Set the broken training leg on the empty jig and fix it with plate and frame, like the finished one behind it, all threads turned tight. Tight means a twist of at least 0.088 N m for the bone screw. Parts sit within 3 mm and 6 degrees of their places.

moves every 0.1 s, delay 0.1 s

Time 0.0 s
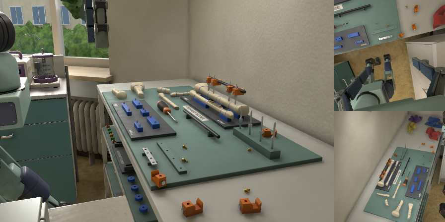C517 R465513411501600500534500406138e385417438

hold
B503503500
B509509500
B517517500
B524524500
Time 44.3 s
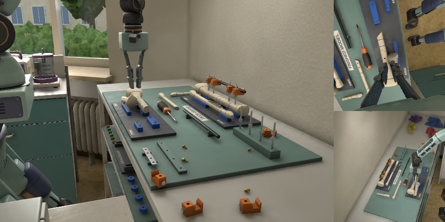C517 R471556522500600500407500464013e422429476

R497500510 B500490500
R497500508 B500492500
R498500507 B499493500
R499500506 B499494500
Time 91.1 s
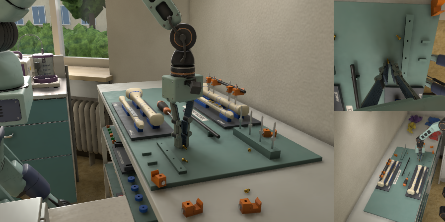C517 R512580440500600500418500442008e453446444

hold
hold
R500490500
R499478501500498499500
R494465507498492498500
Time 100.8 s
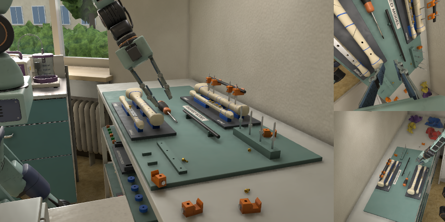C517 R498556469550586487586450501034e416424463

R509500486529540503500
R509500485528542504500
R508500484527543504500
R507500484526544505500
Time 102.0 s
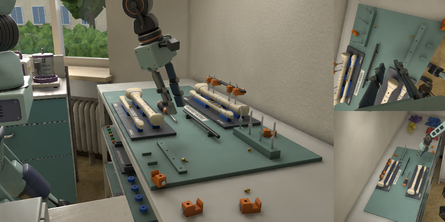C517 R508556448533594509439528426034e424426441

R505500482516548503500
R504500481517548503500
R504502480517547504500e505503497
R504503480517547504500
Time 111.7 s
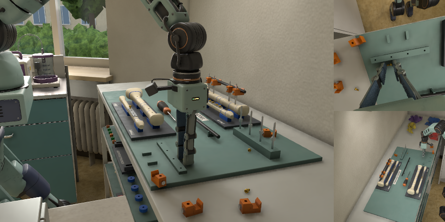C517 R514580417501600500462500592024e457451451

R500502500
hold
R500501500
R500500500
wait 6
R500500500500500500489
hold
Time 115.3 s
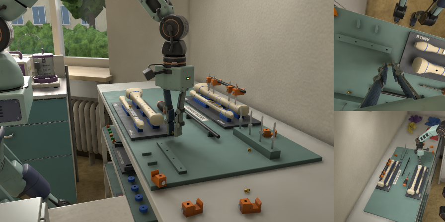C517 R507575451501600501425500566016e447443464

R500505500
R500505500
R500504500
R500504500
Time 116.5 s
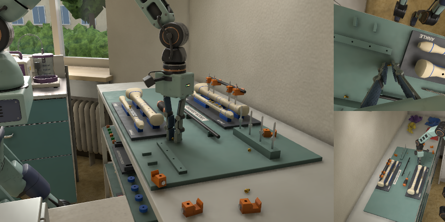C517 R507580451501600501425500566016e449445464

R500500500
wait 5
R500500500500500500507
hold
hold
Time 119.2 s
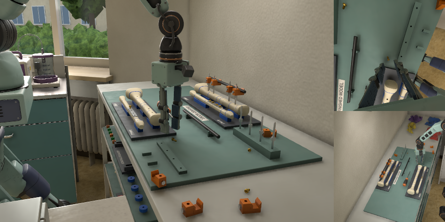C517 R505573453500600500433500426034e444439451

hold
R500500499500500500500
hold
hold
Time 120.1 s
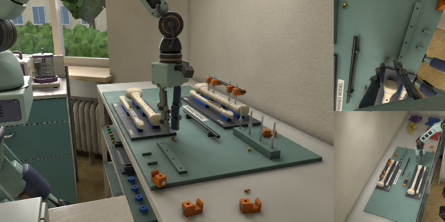C517 R504574453500600500434500425025e445439451

R500506500500498500500
R500506500500498500500
R500505500
R500504500
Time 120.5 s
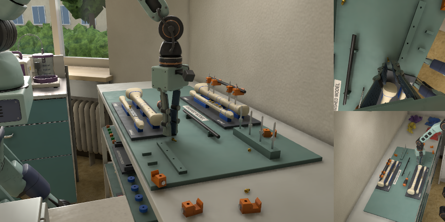C517 R504576453500600500436500423017e446440451

R500504500
R500504500
R500504500
R500504500
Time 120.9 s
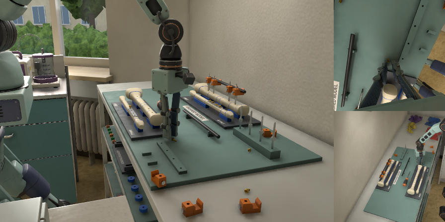C517 R504578453500600500436500423017e447441451

R500504500
R500503500
hold
R500501500
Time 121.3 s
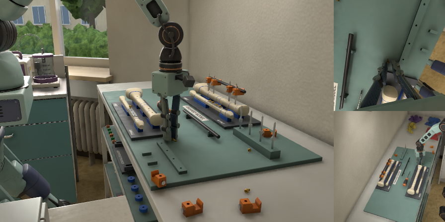C517 R504580453500600500436500423017e448442451

R500501500
R500501500
R500501500
R500502500
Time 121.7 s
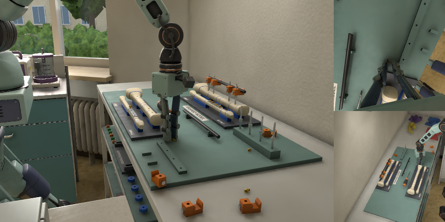C517 R504580453500600500436500423017e449442451

R500502500
R500500500
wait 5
R500500500500500500491
hold
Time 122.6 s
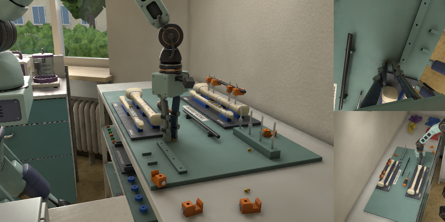C517 R504580453500600500436500423017e449442451

hold
hold
hold
hold
R500490500
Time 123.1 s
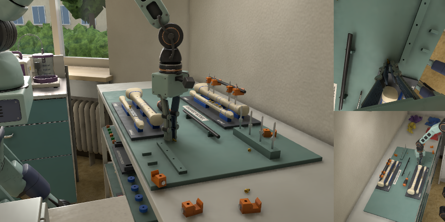C517 R504580453500600500436500423008e449442451

R499479500501500500500
R496464503503501501500
R492456506508503503500
R482460513520509509500
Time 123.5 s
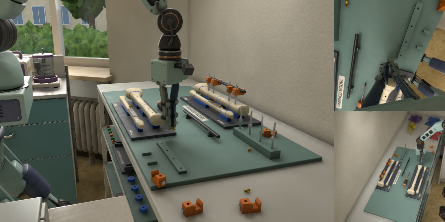C517 R503569454499600504436502424008e443438450

R473470521533515515500
R472482523540517520500
R473491524542517523500
R474496523542515526500
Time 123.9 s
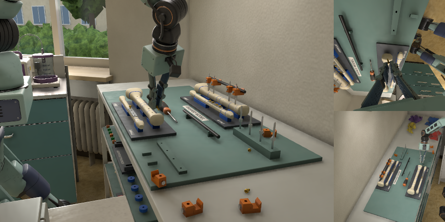C517 R492557462483585550419517444008e440436435

R474499522540513528500
R474507521536510527500
R475514520531506524500
R482517514520503515500
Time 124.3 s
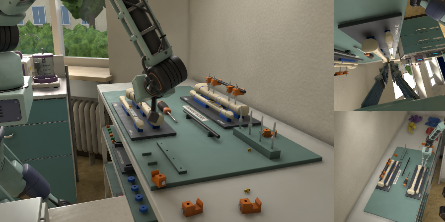C517 R481559471470535589406506466008e454456415

R492516507508502506500
R497510502
hold
hold
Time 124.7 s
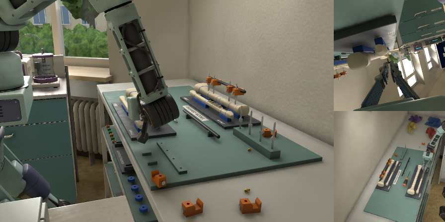C517 R477564474470521593405500469008e460470408

hold
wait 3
R500501500
R500503500
R500504500
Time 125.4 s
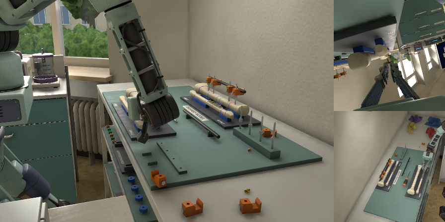C517 R477564474470521593405500469008e460470408

R500505500
R500505500
R500505500
R500504500
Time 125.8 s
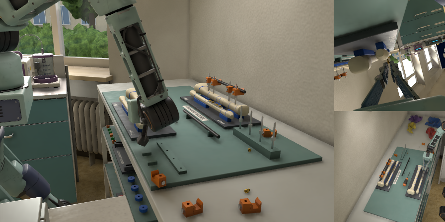C517 R477566474469521593405500469008e461472408

R500503500
R500502500
R500502500
R500502500
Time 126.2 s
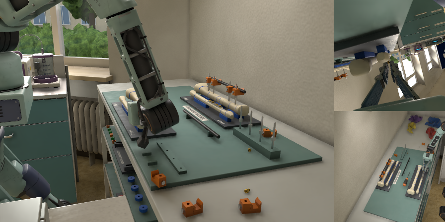C517 R477568474469521593405501469008e461473408

R500500500
hold
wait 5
R500499500
R500498500
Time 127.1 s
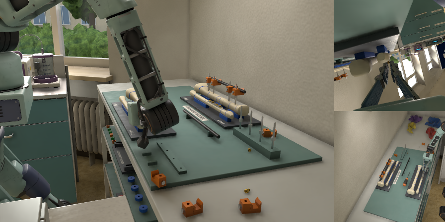C517 R477568474470521593405500469008e461473408

R500498501
hold
R500501500
R500502500
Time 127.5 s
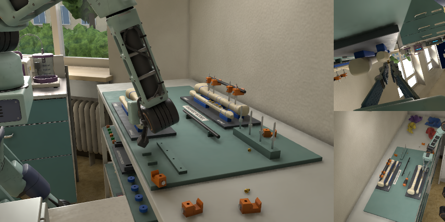C517 R477567474469521593405500469008e461473408

R500502500
R500502500
R500502500
R500500500
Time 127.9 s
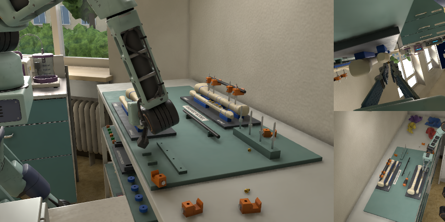C517 R477568474469521593405501469008e461473408

hold
hold
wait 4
R500499500
R500498500
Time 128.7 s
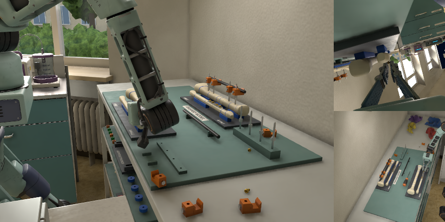C517 R477568474470521593405500469008e461473408

R501498499
R501499497
R501501498
R500502499
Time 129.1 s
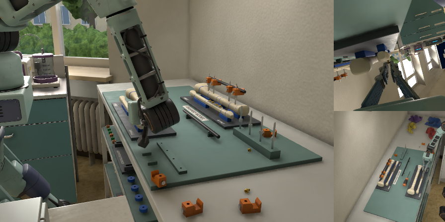C517 R478567473470521593405500469008e461473408

R500502500
R500502500
R500502500
R500500500
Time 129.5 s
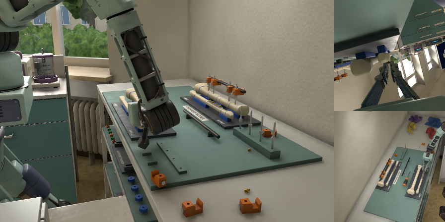C517 R478568473470521593405501469008e461474408

hold
hold
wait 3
R500499500
R500498500
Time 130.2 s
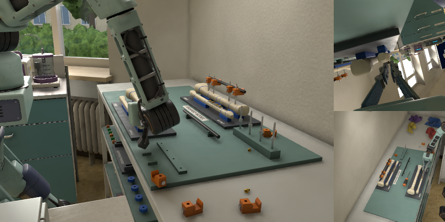C517 R478568473470521593405500469008e461473408

R500498500
R499499501
R498500501
R499501500
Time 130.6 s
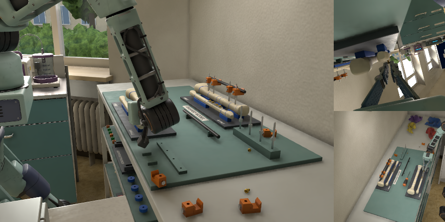C517 R477567474469521593405500469008e461473408

R500502500
R500503500
hold
R500502500
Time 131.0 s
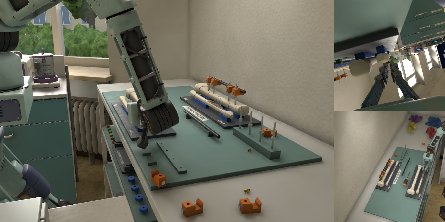C517 R477568474470521593405501469008e461473408

R500502500
R500502500
hold
R500501500
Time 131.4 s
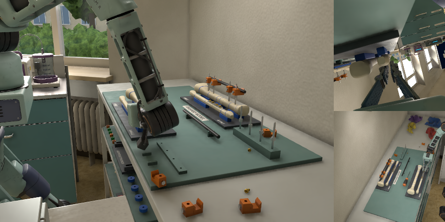C517 R477569474469521593405500469008e462474408

hold
R500500500
hold
hold
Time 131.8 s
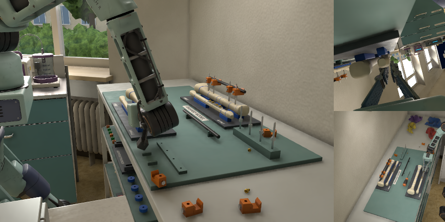C517 R477569474469521593405501469008e462474408

hold
hold
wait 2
R501500500
R501501500
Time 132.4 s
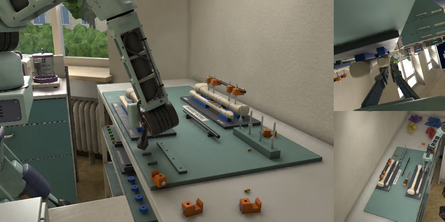C517 R477569474470521593405500469008e462474408

hold
R500501501
R499501500
hold
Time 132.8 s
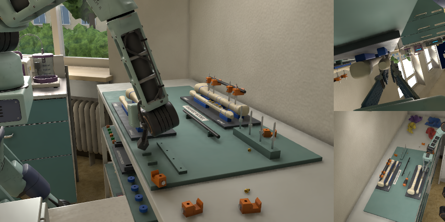C517 R477569474469521593405500469008e462474408

R499500499
R499500499
R499501499
R500501499
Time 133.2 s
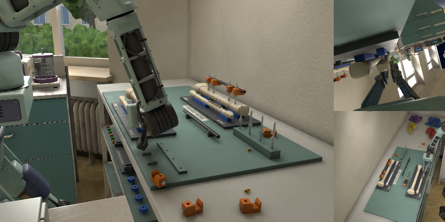C517 R477569474470521593405501469008e462474408

R501501498
hold
R502501500
hold
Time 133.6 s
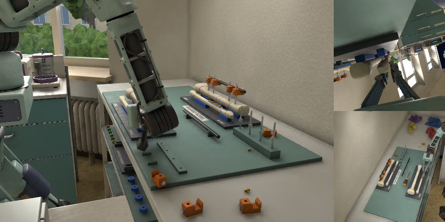C517 R477569473470521593405500469008e462475408

R501500501
R500500501500500500500
hold
hold
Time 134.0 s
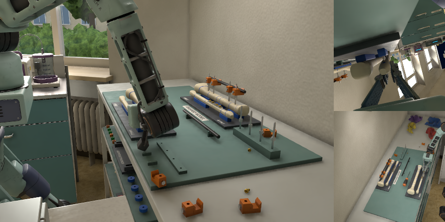C517 R477569474469521593405500469008e462475408

R499500500
hold
hold
hold
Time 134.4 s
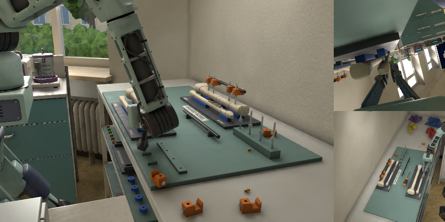C517 R477569474469521593405500469008e462475408

R500500500500500500508
hold
hold
hold
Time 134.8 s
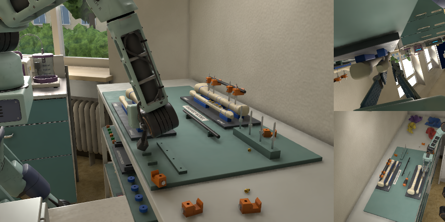C517 R477569474469521593405500469016e462475408

hold
hold
R500491500500500499500
R500482502500499495508
R498478505501495480500
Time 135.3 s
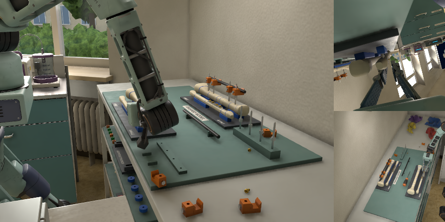C517 R477567474470521593405502469016e461473408

R497481509501490465500
R497486510501486457500
R498493509501484456500
R498496508501481455500
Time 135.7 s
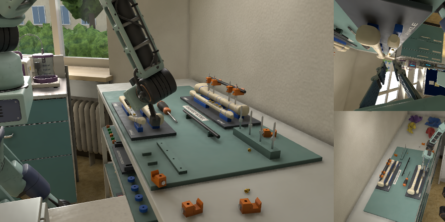C517 R476560478470536588425549455024e454460410

R497498507500479456500
R498499507500477457500
R498499507500475458500
R498500507500473460500
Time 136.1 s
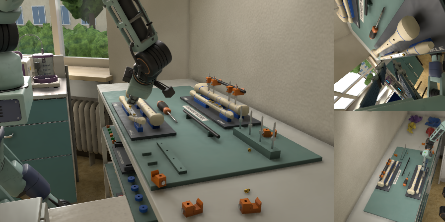C517 R475559481473555579487580441024e446449412

R498500506499470461500
R498500506498469462500
R499501506498468463500
R498501506498467466500
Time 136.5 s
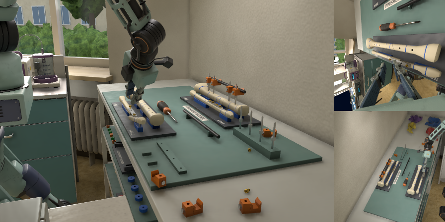C517 R474559484477571567558565451024e440441415

R498501506497465468500
R498500506496462469500
R498500506496461472500
R499501506495460474500
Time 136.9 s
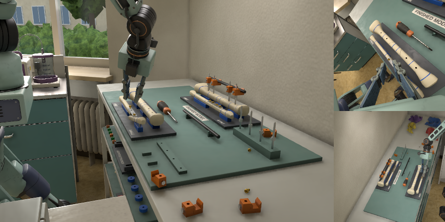C517 R473559487482584552597524494024e435436420

R498501506494460475500
R497501506494458477500
R498501506493457480500
R499502507492456481500
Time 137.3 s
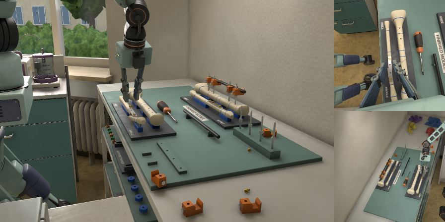C517 R472560489488593534584491554024e432432426

R498501508492456483500
R497501507491455486500
R497502507490455488500
R498503509490457490500
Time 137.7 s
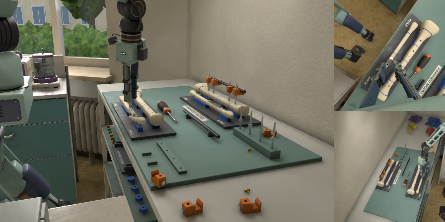C517 R471560492494599516528487595024e432430434

R498504508491462493500
R499506507493472496500
R499507504496483498500
R499504502498491499500
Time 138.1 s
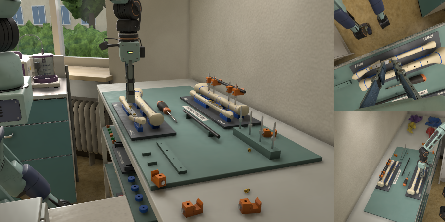C517 R470562496500600502477498597024e435432440

R499501500
hold
hold
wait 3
R500505500500500500492
